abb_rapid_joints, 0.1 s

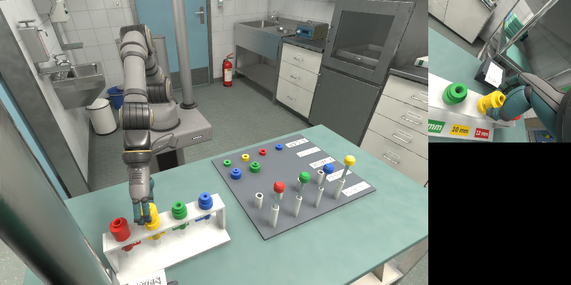R joints 25 28 11 88 -18 29 19, 590 -154 162, 0 0 -100, 92 -38 0, 32, tips 13 17 105, 18 61 105, 4 62 105. Torso joints 573. Base. Camera 972 -144 595, -75 32 -58, 41 91 -3
MoveAbsJ [24.8,27.7,10.9,87.9,-17.7,28.9,18.6], vmax, fine, tool0;
g_MoveTo 32.1;
Set_thumb [12.7,16.9,104.6];
Set_index [17.9,61.3,105.4];
Set_middle [3.7,61.7,105.3];
Set_torso [573.5];
Set_base [0.0,0.0,0.0];

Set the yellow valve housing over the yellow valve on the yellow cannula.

MoveAbsJ [24.1,28.7,10.1,88.9,-18.4,27.0,19.5], vmax, fine, tool0;
g_MoveTo 16.8;
Set_thumb [13.1,26.0,103.2];
Set_index [17.3,56.0,104.1];
Set_middle [3.1,58.8,104.9];
Set_base [-0.1,0.0,0.0];
